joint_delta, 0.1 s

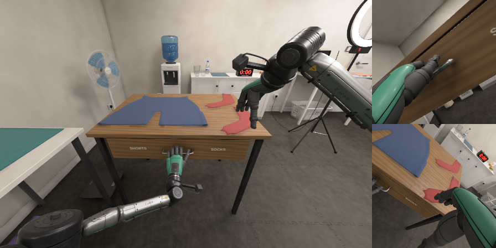R joints 89 45 -46 103 -123 100 -139, 586 -199 1029, 0 0 -100, 100 0 0, 96, tips 15 -12 123, 21 106 124, 4 106 125, -13 107 122, -28 104 102. L joints 65 15 -91 62 -50 -61 122, 708 36 707, 83 1 -56, -56 -1 -83, 0, tips 64 -96 80, 23 -84 107, 5 -84 111, -14 -83 108, -32 -68 91. Torso joints 162. Base. Head 0 17. Camera 199 -1 1226, 86 0 -51, 0 -100 0

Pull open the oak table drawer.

R503498500498500502500500 L483528495550490487508500t499500500i500510495m500500500r501511495l500501503 B500500500 E500500
